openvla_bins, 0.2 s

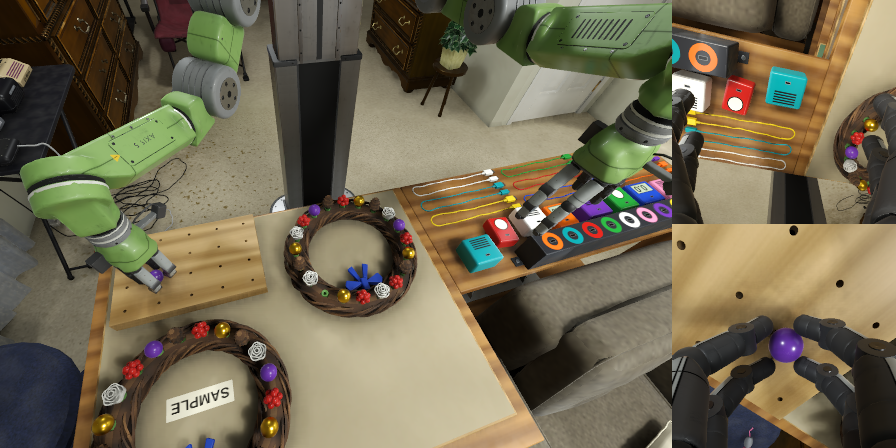R -361 101 594, -6 59 81, 89 40 -23, 14, tips 18 -15 147, 18 15 146, -18 15 147, -18 -15 147. L 382 -32 510, -6 58 81, -88 36 -32, 126, tips 18 74 147, 18 -74 147, -18 -74 147, -18 74 147. Base. Camera 627, 6 -59 -81

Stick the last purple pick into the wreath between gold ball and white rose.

128 129 130 128 128 128 8 128 130 128 128 126 128 128 126 128 128 130 128 128 128 128 128 128 128 255 128 128 128 128 128 128 128 128 128 128 128 128 128 128 128
